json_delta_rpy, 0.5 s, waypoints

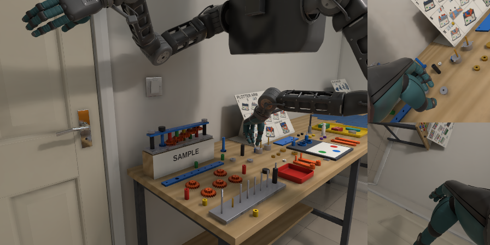R 745 -135 534, 53 -72 -44, 75 64 -15, 96, tips 15 -12 123, 21 106 124, 4 106 125, -13 107 122. L 24 -34 112, 1 0 -100, 33 94 0, 25, tips 15 -27 124, 24 -67 126, 6 -66 125, -10 -40 66. Base. Camera 923 579 451, -62 -75 -23, -77 64 -2

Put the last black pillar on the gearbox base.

{"right": {"position": {"x": 0.0, "y": 0.3, "z": -0.3}}, "left": {"position": {"x": -67.1, "y": -110.2, "z": -33.3}, "rotation": {"roll": -0.2, "pitch": 0.3, "yaw": 0.0}, "grip": 0.25, "thumb": {"thumb_x": 0.2, "thumb_y": 0.1, "thumb_z": 0.0}, "index": {"index_x": 0.0, "index_y": -0.1, "index_z": 0.0}, "middle": {"middle_x": 0.0, "middle_y": -0.1, "middle_z": 0.0}, "ring": {"ring_x": 0.0, "ring_y": 0.0, "ring_z": 0.1}}, "base": {"forward": -0.1, "left": 0.0, "turn_left": 0.0}}
